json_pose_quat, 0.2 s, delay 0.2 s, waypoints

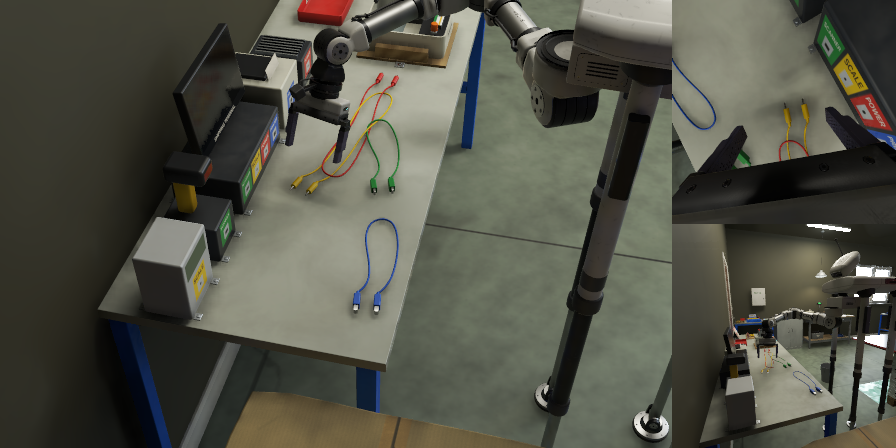R 737 41 110, 9 40 -91, 98 -22 0, 110. Base. Camera 203 1445 1314, 24 -68 -69, -95 -31 -2
{"arm": {"position": [0.737, 0.041, 0.110], "rotation": [0.129, -0.763, -0.612, -0.165], "gripper": 0.110}, "base": [0.000, 0.000, 0.000]}

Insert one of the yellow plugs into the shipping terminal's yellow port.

{"arm": {"position": [0.775, 0.042, 0.064], "rotation": [0.128, -0.765, -0.609, -0.164], "gripper": 0.056}, "base": [0.000, 0.001, 0.000]}
